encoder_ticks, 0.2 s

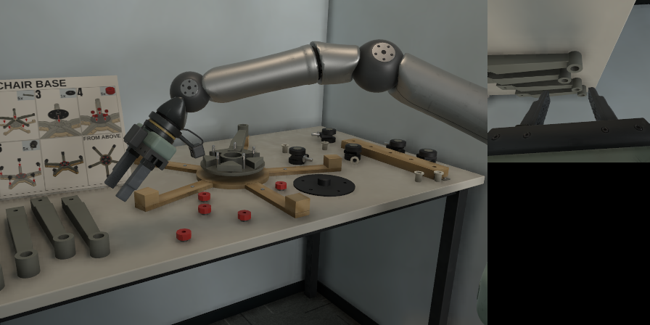R joints -7 62 46 53 -18 40 -37, 730 428 119, 30 60 -74, -91 40 -4, 60. Torso joints 380. Camera 75 974 427, 54 -79 -30, -82 -57 1
1967,2757,2566,2647,1839,2501,1629,60,380

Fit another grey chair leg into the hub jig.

1962,2771,2582,2643,1856,2477,1636,60,380
